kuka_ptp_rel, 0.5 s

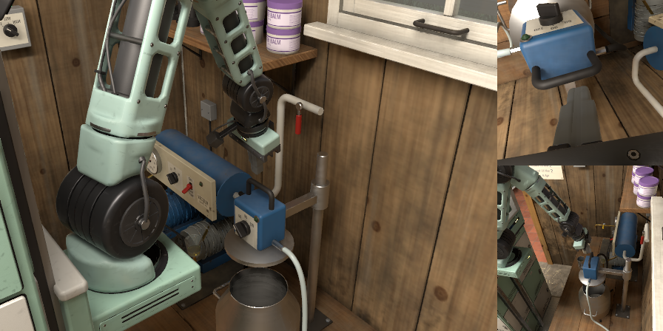R joints -13 17 5 134 23 11 -6, 613 22 594, 27 19 -94, -5 98 18, 0. Torso joints 930. Camera -17 -719 1140, 55 68 -49, 78 -63 0

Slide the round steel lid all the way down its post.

PTP_REL {A1 3.87, A2 3.42, A3 3.63, A4 0.40, A5 1.40, A6 -3.79, A7 -2.71}
GRIP(0.5)
